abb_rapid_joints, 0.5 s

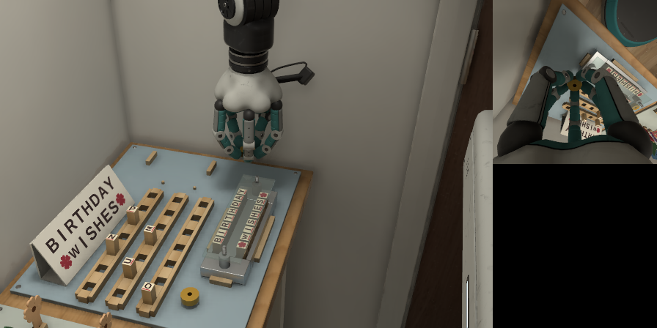R joints 36 42 106 0 32 -110, 475 -305 88, 0 0 -100, 29 96 0, 20, tips 0 -17 146, 16 -6 147, 10 14 147, -12 16 147, -18 -6 146. Torso joints 769. Base. Camera 234 445 597, 25 -78 -57, -95 -31 0
MoveAbsJ [36.5,42.3,105.8,0.3,31.8,-109.7], vmax, fine, tool0;
g_MoveTo 20.3;
Set_thumb [0.0,-17.4,146.3];
Set_index [16.2,-5.7,147.1];
Set_middle [10.1,14.3,147.1];
Set_ring [-11.6,15.6,147.3];
Set_little [-17.8,-5.7,146.0];
Set_torso [768.7];
Set_base [0.0,0.0,0.0];

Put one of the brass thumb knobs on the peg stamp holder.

MoveAbsJ [35.4,39.9,112.1,0.2,28.0,-161.0], vmax, fine, tool0;
g_MoveTo 5.8;
Set_thumb [0.0,-10.9,142.8];
Set_index [6.0,-1.7,141.4];
Set_middle [4.1,5.4,142.1];
Set_ring [-4.0,6.9,142.0];
Set_little [-9.1,-3.1,141.3];
Set_base [0.0,0.1,0.0];
